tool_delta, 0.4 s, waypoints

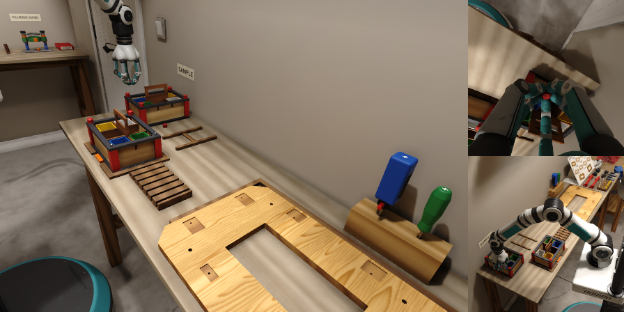R -423 345 1170, 1 100 0, 96 -1 27, 14, tips 0 -14 146, 14 -5 146, 9 13 145, -9 12 146, -14 -4 146. Base. Camera 484, 3 51 86, 100 -7 0

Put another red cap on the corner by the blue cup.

R394467499500499500486t500505497i492503495m496495496r504494496l508502495
